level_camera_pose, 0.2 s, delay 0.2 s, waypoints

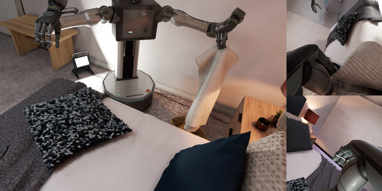R -394 477 873, 1 89 -46, -7 -46 -89, 81, tips 18 6 148, 25 105 149, 5 105 149, -14 106 145, -32 105 130. L 601 578 1238, 8 86 -50, 92 14 37, 8, tips 24 -37 149, 24 -64 150, 6 -62 151, -14 -54 143, -33 -106 130. Camera 1572, 7 66 75, 100 -10 0
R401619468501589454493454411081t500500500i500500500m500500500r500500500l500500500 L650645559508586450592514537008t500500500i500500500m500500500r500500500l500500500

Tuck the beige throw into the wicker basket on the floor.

R402619468501589454493454411081t500501500l499501500 L645647562508587452590515541000t498466487i499520491m500512493r501500500
